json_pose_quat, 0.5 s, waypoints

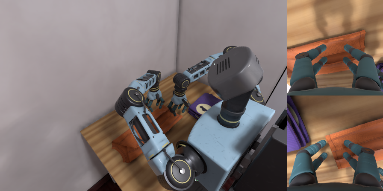R 365 -122 63, 3 3 -100, 20 98 4, 42, tips 19 -29 131, 19 29 131, -19 29 131, -19 -29 131. L 475 -35 76, -3 4 -100, -21 -98 -3, 41, tips 19 29 131, 19 -29 131, -19 -29 131, -19 29 131. Base. Camera -58 407 737, 64 -44 -63, -62 -78 -9
{"right": {"position": [0.365, -0.122, 0.063], "rotation": [0.011, 0.102, 0.995, 0.017], "gripper": 0.042, "thumb": [0.019, -0.029, 0.131], "index": [0.019, 0.029, 0.131], "middle": [-0.019, 0.029, 0.131], "ring": [-0.019, -0.029, 0.131]}, "left": {"position": [0.475, -0.035, 0.076], "rotation": [0.019, -0.994, 0.106, 0.016], "gripper": 0.041, "thumb": [0.019, 0.029, 0.131], "index": [0.019, -0.029, 0.131], "middle": [-0.019, -0.029, 0.131], "ring": [-0.019, 0.029, 0.131]}, "base": [0.000, 0.000, 0.000]}

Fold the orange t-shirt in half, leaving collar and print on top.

{"right": {"position": [0.362, -0.124, 0.053], "rotation": [0.022, -0.027, 0.999, 0.031]}, "left": {"position": [0.478, -0.119, 0.052], "rotation": [0.031, -0.999, -0.023, 0.026]}}
